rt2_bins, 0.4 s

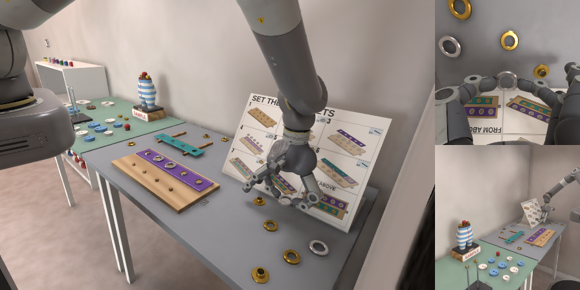R 572 -289 50, 1 0 -100, -10 99 0, 33, tips 0 -30 158, 30 107 170, 0 27 160, -30 107 170. Camera 108 -553 435, 59 70 -41, 77 -64 1

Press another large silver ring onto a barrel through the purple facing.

0 103 195 131 129 128 72 224 128 128 128 128 127 129 128 128 128 128 128 128
